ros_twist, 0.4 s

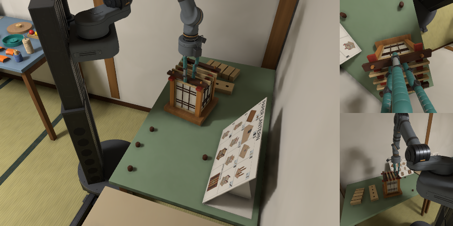R 454 -147 247, 0 0 -100, -96 27 0, 35. Base. Camera 115 -1142 999, 18 70 -69, 97 -24 0

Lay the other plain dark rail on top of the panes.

twist: {linear: {x: 0.000, y: 0.000, z: -0.009}, angular: {x: 0.00, y: 0.00, z: 0.00}}
gripper: {position: 0.000}
cmd_vel: {linear: {x: 0.000, y: 0.000}, angular: {z: 0.000}}
